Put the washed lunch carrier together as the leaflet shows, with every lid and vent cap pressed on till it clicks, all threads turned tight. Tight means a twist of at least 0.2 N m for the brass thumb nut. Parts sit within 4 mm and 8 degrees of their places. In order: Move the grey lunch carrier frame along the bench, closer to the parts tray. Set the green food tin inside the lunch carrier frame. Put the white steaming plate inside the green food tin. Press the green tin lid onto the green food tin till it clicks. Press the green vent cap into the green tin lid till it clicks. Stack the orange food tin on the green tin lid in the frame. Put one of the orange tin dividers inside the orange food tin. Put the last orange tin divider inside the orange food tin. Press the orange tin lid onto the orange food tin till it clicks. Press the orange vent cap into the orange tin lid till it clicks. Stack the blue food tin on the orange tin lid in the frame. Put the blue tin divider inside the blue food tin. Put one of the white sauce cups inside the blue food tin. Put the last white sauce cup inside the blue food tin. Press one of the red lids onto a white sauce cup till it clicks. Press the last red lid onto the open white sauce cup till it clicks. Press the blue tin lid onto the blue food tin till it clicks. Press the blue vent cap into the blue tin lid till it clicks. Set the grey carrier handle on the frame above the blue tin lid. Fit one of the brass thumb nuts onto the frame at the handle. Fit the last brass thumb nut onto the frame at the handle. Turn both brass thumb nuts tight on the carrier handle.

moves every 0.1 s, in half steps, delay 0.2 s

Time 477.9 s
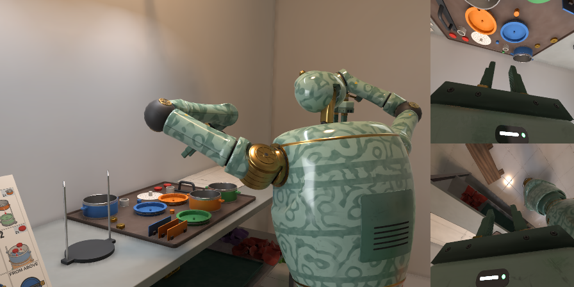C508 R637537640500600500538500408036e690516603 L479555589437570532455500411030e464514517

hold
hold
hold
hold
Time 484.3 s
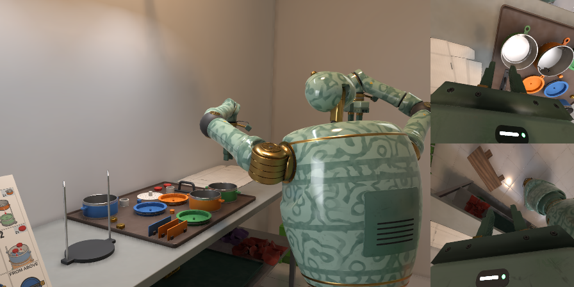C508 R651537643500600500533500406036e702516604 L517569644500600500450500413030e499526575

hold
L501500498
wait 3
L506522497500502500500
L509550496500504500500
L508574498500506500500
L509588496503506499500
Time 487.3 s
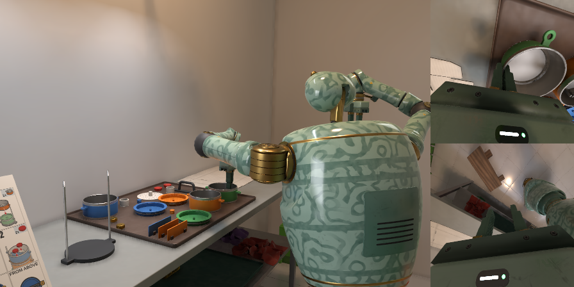C508 R651537643500600500533500406036e702516604 L519601644500600500450500414003e494543575

hold
L501474498
L501446498
L498416495
L494400490500496500500
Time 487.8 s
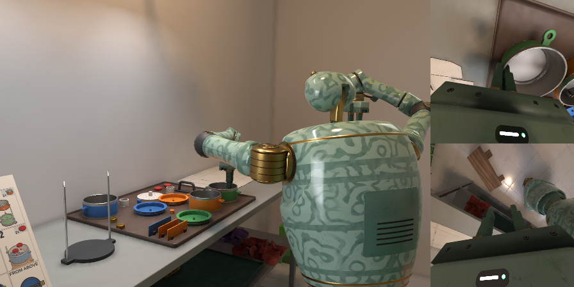C508 R651537643500600500533500406036e702516604 L519599644500600500450500414003e494542575

L487404477500484500500
L480420465500468500500e475464471
L473436454500450500500
L468448445500438500500
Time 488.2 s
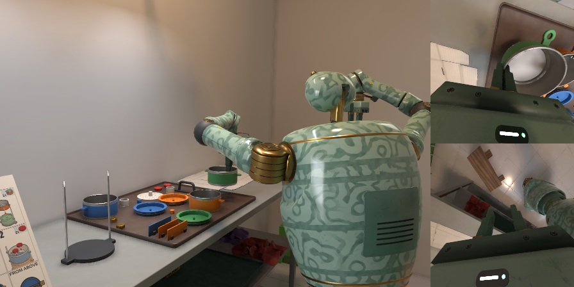C508 R651537643500600500533500406036e702516604 L518579641500600501454501411003e493531573

L465456438500436500500
L462460435498434499500
L461460434498434499500
L461462434498434499500
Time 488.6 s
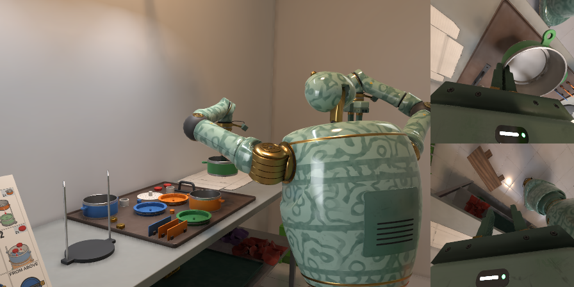C508 R651537643500600500533500406036e702516604 L511567630500600501496501400003e484526563

L462462432498432499500
L462460432499434502500
L462460432499434502500
L461462434498432499500
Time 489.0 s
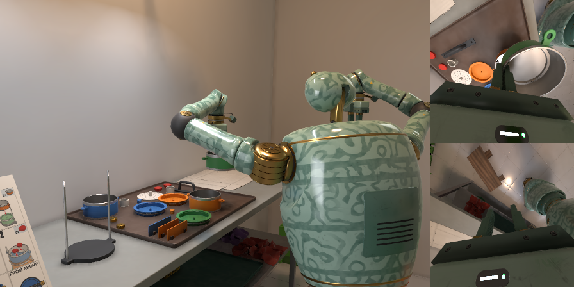C508 R651537643500600500533500406036e702516604 L502559615501600501545501411003e475524550

L461462434498432499500
L461460434498434499500
L461460434500434500500
L462464435500436500500e490482438
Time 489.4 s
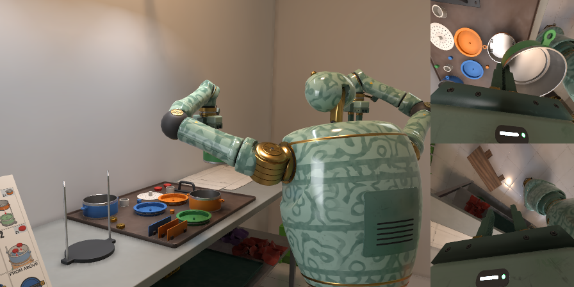C508 R651537643500600500533500406036e702516604 L494551601500600501583500444003e470522537

L468470445497446501500
L478476461498462499500
L485486476498476499500
L491492486500486500500
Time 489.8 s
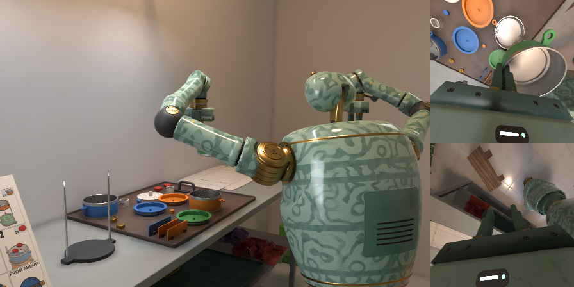C508 R651537643500600500533500406036e702516604 L486543587500600501599500487003e467519524

L497494494500494500500
L499496497500498500500
L501498498
hold
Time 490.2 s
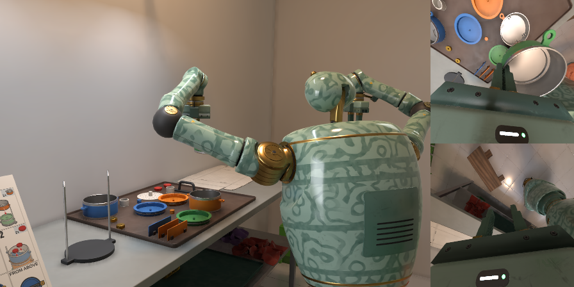C508 R651537643500600500533500406036e702516604 L483541584500600501600500499003e467519521

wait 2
B502503507
B504509521
B507516535
B509521548
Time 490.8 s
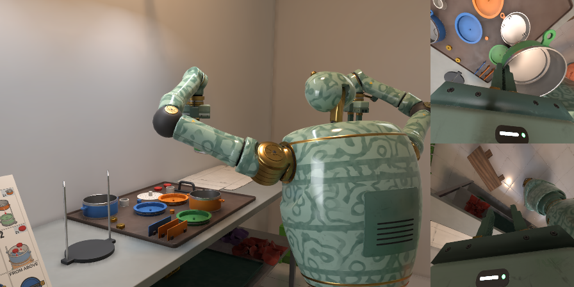C508 R650537643500600500534500406036e700516605 L483541583500600500600500501003e466519520

B511526558
B512529565
B513531569
B513532571
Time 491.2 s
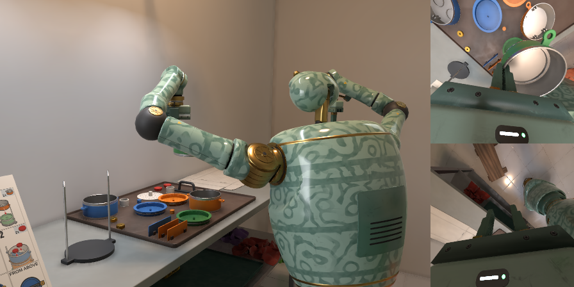C508 R620537649500600500547500412036e676516617 L463541566500600500599500515003e456519501

B512531570
B511528564
B510525555
B509520544
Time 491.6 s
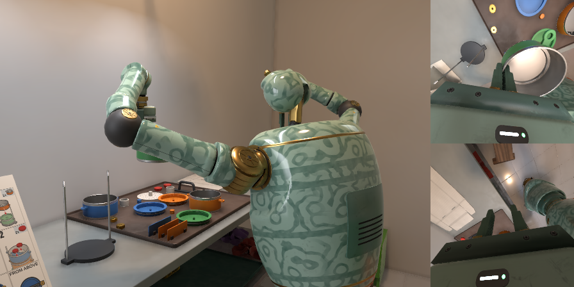C508 R573537649500600500565500424036e635516630 L438541534500600500594500535003e445519469

B507514532
B504508519
hold
hold
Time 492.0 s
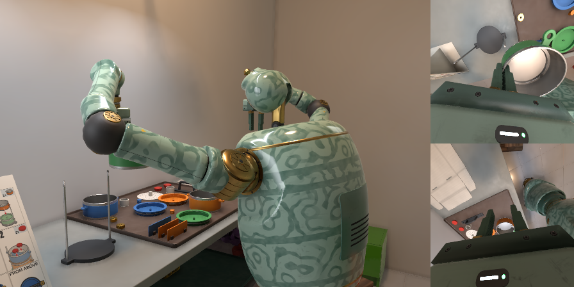C508 R543537643500600500575500433036e607516633 L426541510500600501588500548003e442519447

hold
hold
hold
hold
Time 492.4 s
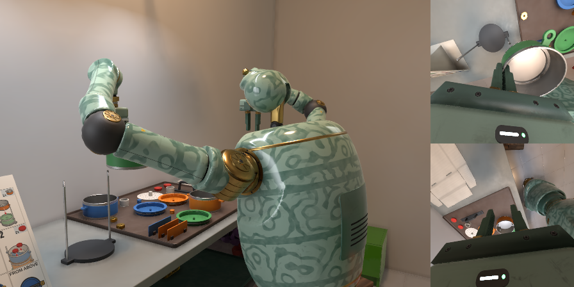C508 R542537643500600500575500434036e605516633 L426541508500600500587500549003e442519445

hold
hold
hold
hold
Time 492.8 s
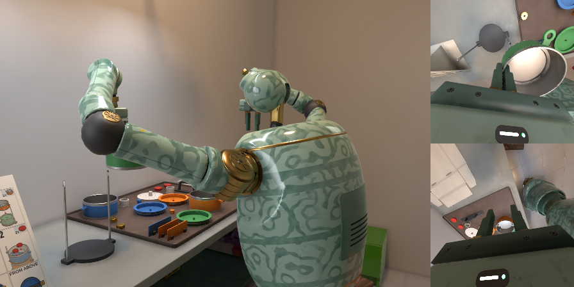C508 R542537642500600500575500434036e605516633 L425541508500600500587500549003e442519445

L496498500500506500500
L488498500500516500500
L478498499500528500500
L469498500500538500500
L466498502500542500500
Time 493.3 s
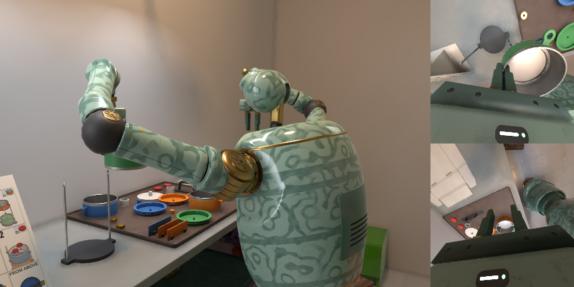C508 R542537642500600500575500434036e605516633 L423541508500600500591500541003e442519446

L463498502500546500500
L463498502500546500500
L463498502500546500500
L461498501500546500500
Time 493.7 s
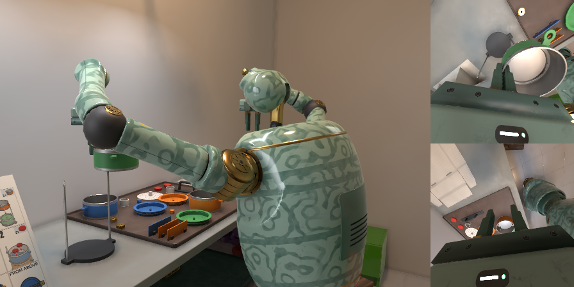C508 R542537642500600500575500434036e605516633 L415541509500600500600500509003e442516448

L463498502500548500500
L465498501500546500500
L466502502500544500500
L469516500500540500500
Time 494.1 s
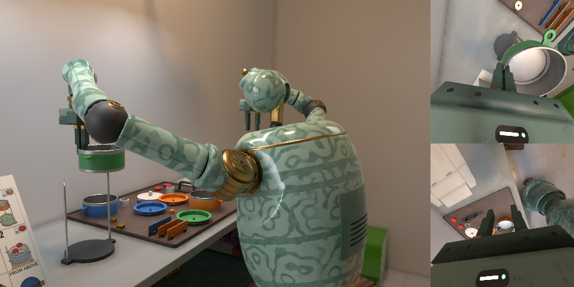C508 R542537642500600500575500434036e605516633 L407541510500600500596500473003e442514452

L474530500500532500500
L486538500500516500500
L497538499500504500500
L502522499
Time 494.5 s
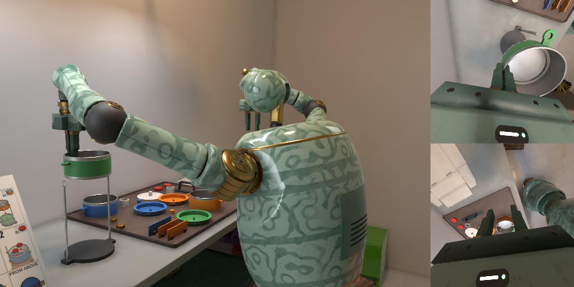C508 R542537642500600500575500434036e605516633 L400546510499600500586501448003e441514454

L502506499
hold
hold
hold
hold
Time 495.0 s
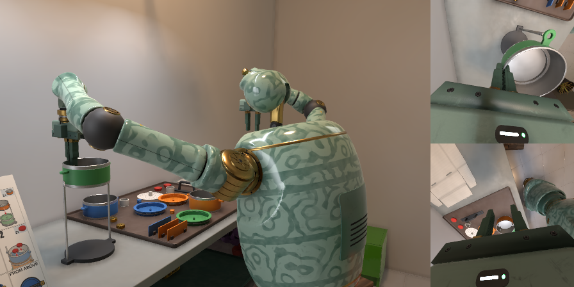C508 R542537642500600500575500434036e605516633 L400550510499600500585501448003e440518453

hold
L502500499
L503506501
L503510501
L502510499499502498500
L502508499
L502508499
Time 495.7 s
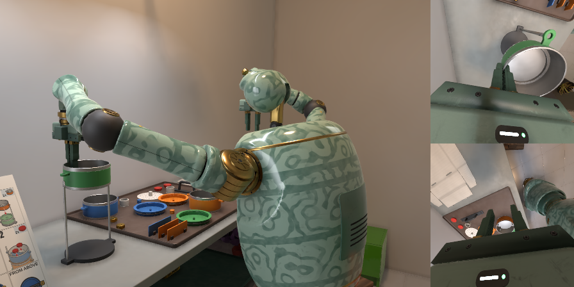C508 R542537642500600500575500434036e605516633 L400552510499600500585501448003e440518453

L502510499
L502510499
L502508499502500499500
L503508501
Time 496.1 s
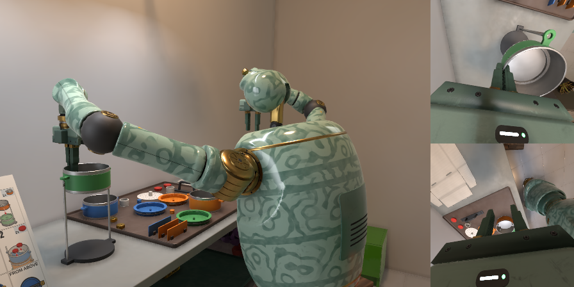C508 R542537642500600500575500434036e605516633 L400555510500600500585500447003e439520452

L503510501
L502506499
hold
hold
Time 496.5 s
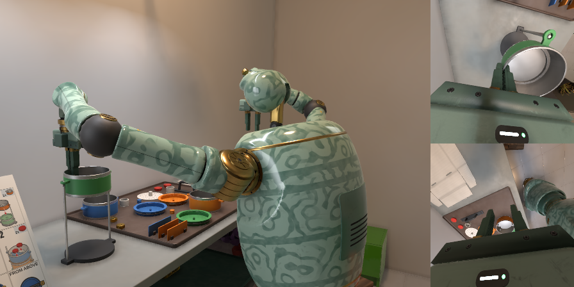C508 R542537642500600500575500434036e605516633 L400557510500600501585500447003e439521452

L502518499
L502542499
L502562499
L502574499
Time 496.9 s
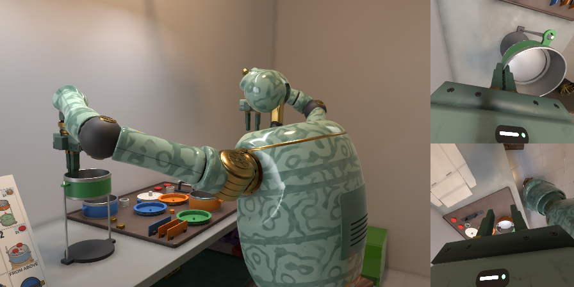C508 R542537642500600500575500434036e605516633 L400560510500600501585500447003e439522451

L502580499
L502580499
L502580499
L502580499
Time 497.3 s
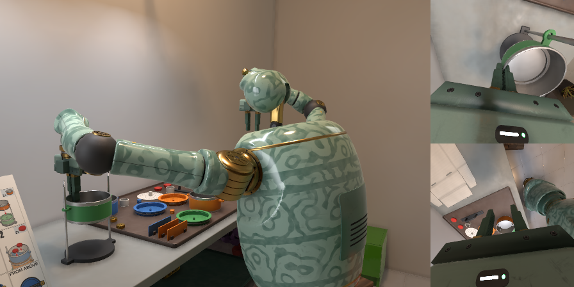C508 R542537642500600500575500434036e605516633 L400577510500600500585500447003e437530448

L501570497
L502556499
L502538499
L502522499
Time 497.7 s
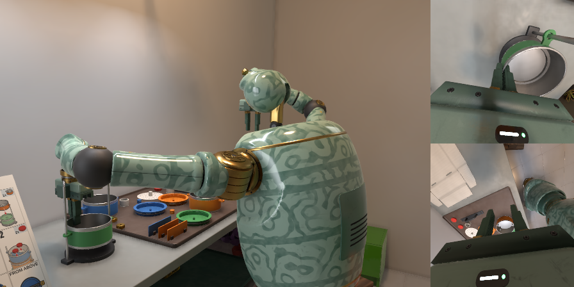C508 R542537642500600500575500434036e605516633 L400594510500600500585500448003e436538447

L502508499
hold
L502500499
hold
hold
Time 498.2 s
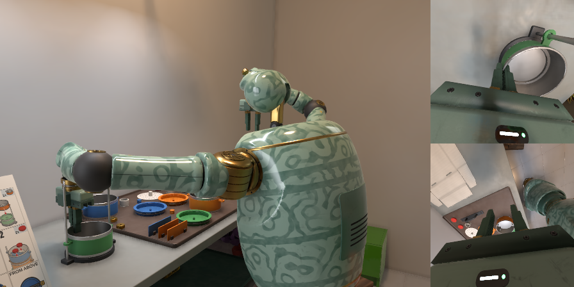C508 R542537642500600500575500434036e605516633 L400599510500600500585500447003e436540447

L502502499500500500515
hold
hold
hold
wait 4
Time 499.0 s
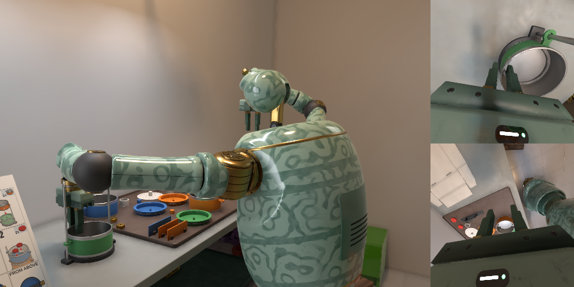C508 R542537642500600500575500434036e605516633 L400599510500600500585500447018e436540447

L500480500
L500460500
L502434499
L502412499
L500400500
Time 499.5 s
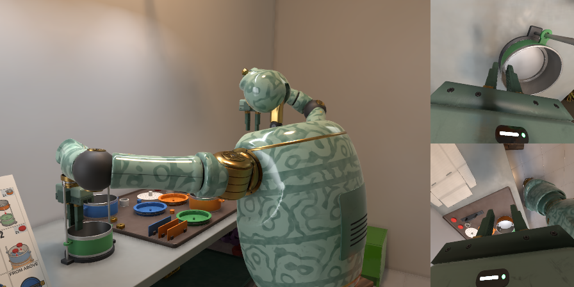C508 R542537642500600500575500434036e605516633 L400595510500600501585500447018e436539447

L500400500
L500398500
L500398500
L502406499
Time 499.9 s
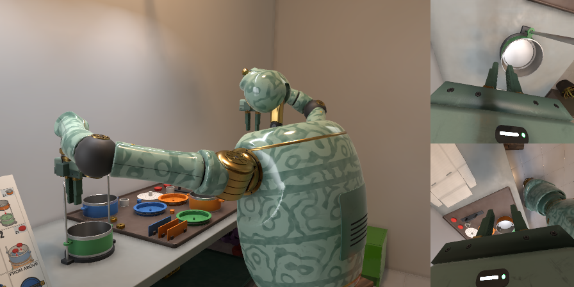C508 R542537642500600500575500434036e605516633 L400575510500600501585500447018e437531448

L500418500
L500442500
L500466500
L502486499
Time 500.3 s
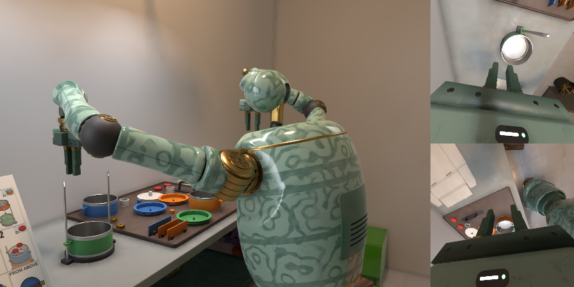C508 R542537642500600500575500434036e605516633 L400554510500600501585500447018e439520452

L502496499
hold
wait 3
B502494493
B507482481
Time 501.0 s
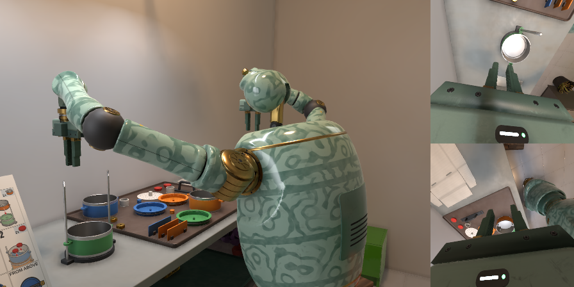C508 R542537642500600500575500434036e605516633 L400550510500600500585500447018e440518453

B511470468
B514460457
B516452448
B517448443
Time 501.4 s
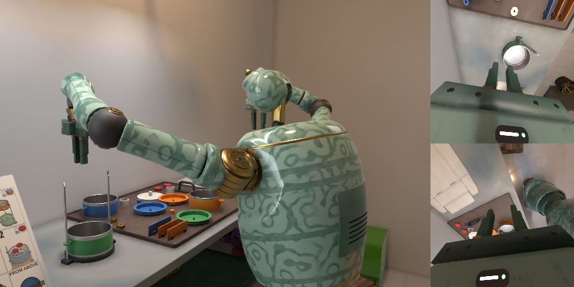C508 R552537650500600500572500430036e615516638 L403550526500600501582500443018e440518467

B517447443
B517449445
B516454450
B513462459
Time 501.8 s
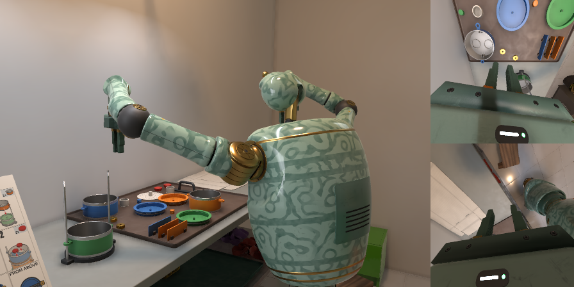C508 R587537673500600500559500419036e648516650 L420550575500600500571500430018e446518511

B509472470
B505485483
hold
hold
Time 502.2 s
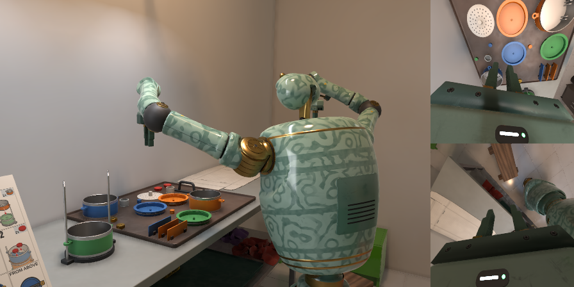C508 R617538687499600499548500412036e674516656 L439549611500600500562500421018e456518543

hold
hold
hold
hold
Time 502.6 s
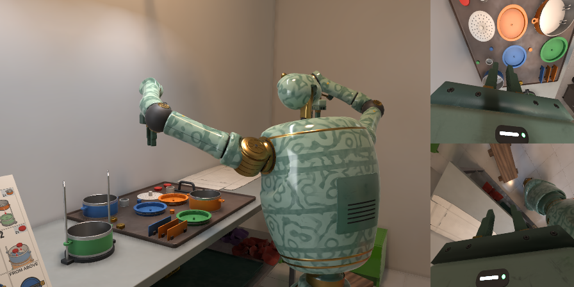C508 R618537686500600500547500412036e675516656 L440550612500600500561500421018e457518545

hold
L498514509500502500522
L497534520500504500500
L493560535500506500500
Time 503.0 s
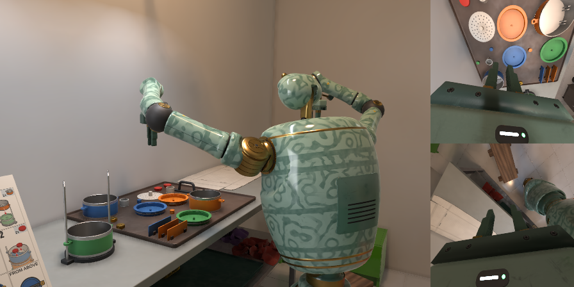C508 R619537686500600500547500412036e675516656 L440550613500600500561500421018e457518546

L489578547500506500500
L487586553500508500500
L488590556502508501500
L487590553502508501500
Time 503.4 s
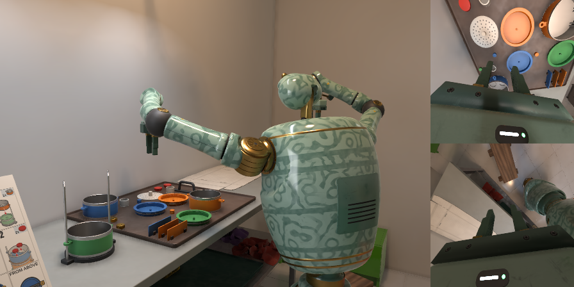C508 R619537686500600500547500412036e675516656 L438562620500600500558500418040e456523551

L486592555502508501500
L487590553502508501500
L490588550502508501500
L492572534502506501500
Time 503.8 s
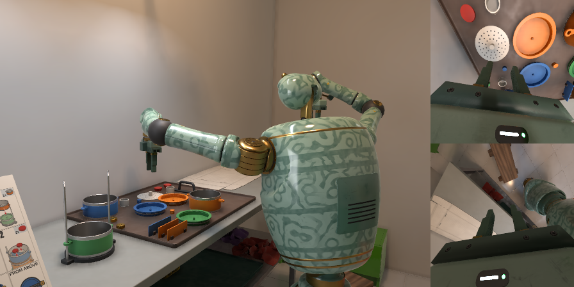C508 R619537686500600500547500412036e675516656 L435582632500600500553500415040e456532563

L495554516
L499528504
L500508500
hold
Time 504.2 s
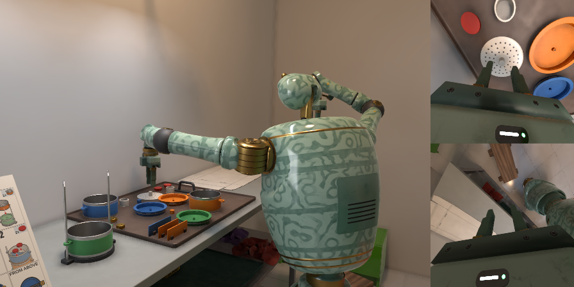C508 R619537687500600500547500412036e675516656 L434599640500600500549500413040e458541572

hold
hold
L498516496
L496532495
L498538496
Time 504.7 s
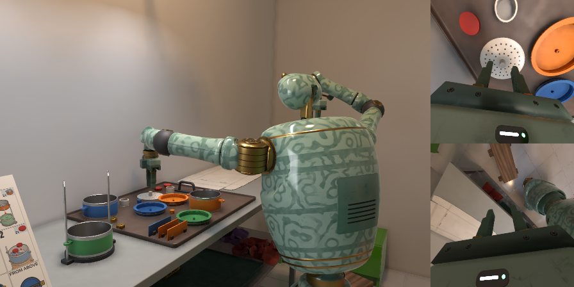C508 R619537687500600500547500412036e675516656 L434600640500600500549500413040e458541572

L500532497
L501516498
L501504498
hold
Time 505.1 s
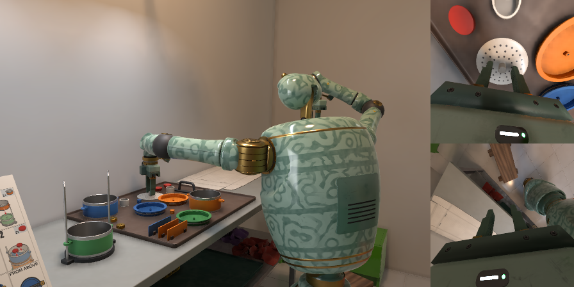C508 R619537687500600500547500412036e675516656 L433607640500600500549500413040e458545571

L500498500500502500460
hold
hold
hold
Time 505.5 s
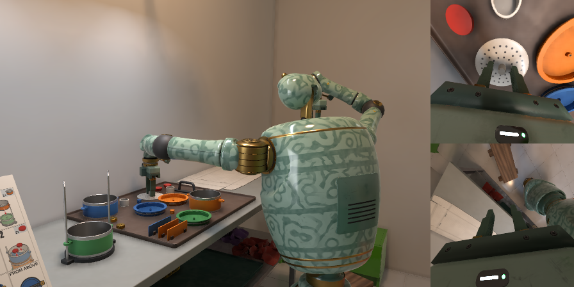C508 R619537686500600500547500412036e675516656 L433608640500600500549500413022e458546571

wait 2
L500474497
L500446493500496500500
L503422480500476500500
L504408465500458500500
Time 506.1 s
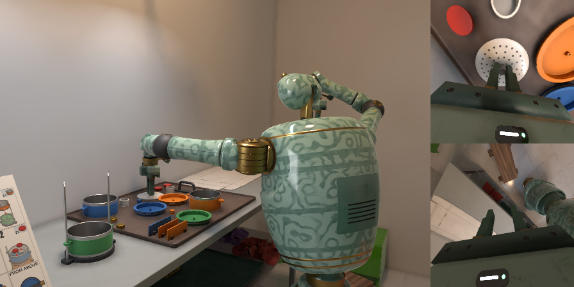C508 R619537687500600500547500412036e675516656 L433606640500600500548500413014e458544571

L504404458498448499500
L504402455498444499500
L503402452500444500500
L503402452500444500500
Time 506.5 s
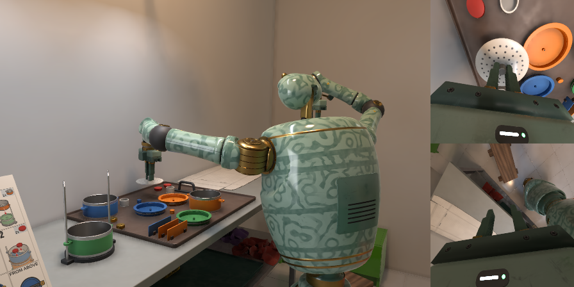C508 R619537686500600500547500412036e675516656 L434587633500600500570500429014e456535564

L503404452500444500500
L503406452500444500500
L504412458498450499500
L503424462498456499500
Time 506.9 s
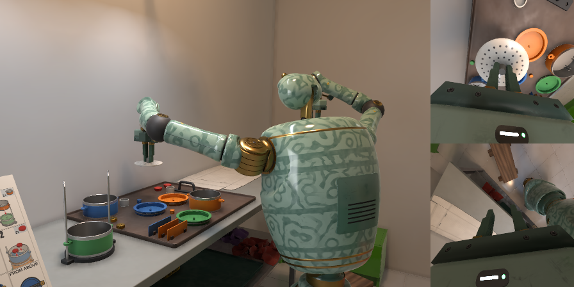C508 R619537686500600500547500412036e675516656 L434566623500600501593501464014e455526555

L502446474500468500500
L502468484500482500500
L500486493
hold
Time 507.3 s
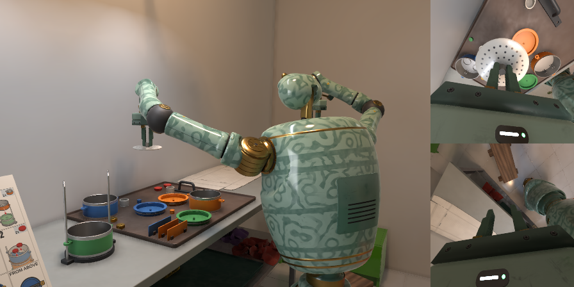C508 R619537686500600500547500412036e675516656 L435550615500600501600500496014e457519550

hold
hold
B499501503
B497502513
L500498497500498500500 B495504527
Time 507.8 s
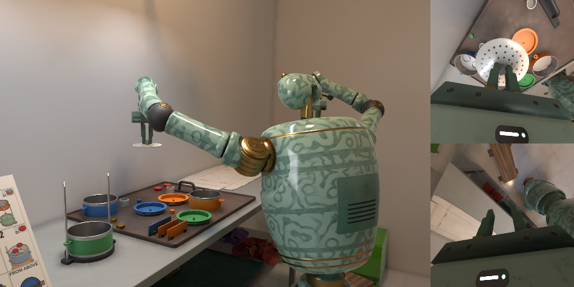C508 R619537686500600500547500412036e675516656 L435548614500600501600500499014e457518550

B492507541
B490509552
B488510561
B486511568
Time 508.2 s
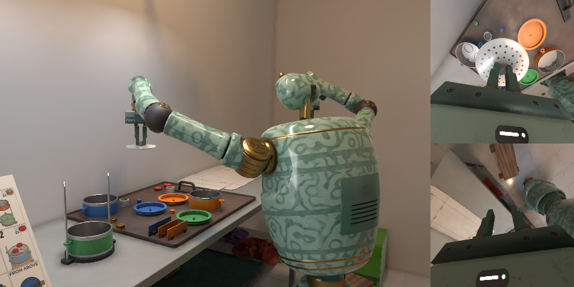C508 R607537685500600500554500416036e666516659 L429548599500600500600500507014e457518536

B486512571
B486512572
B486511569
B487510565
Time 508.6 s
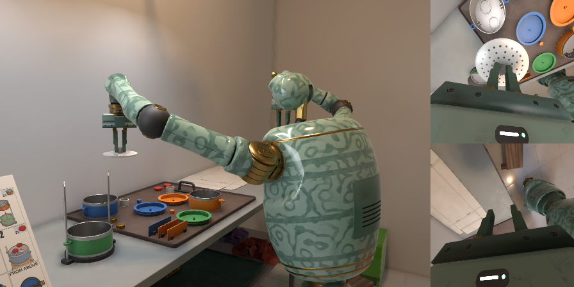C508 R577537677500600500570500429036e640516663 L420548557500600500596500527014e460518501

B489509556
B491508546
B493506533
B496503519
